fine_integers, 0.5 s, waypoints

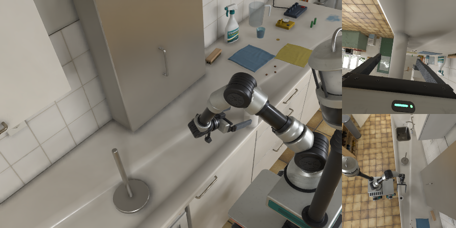R 425 -134 1035, -16 -92 -35, 98 -17 0, 128. Camera -190 835 2177, 54 -47 -70, -73 -67 -11
42517,-13387,103534,16137,13559,-11272,12800

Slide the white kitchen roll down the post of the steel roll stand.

40892,-22593,101604,16109,13536,-11241,10155
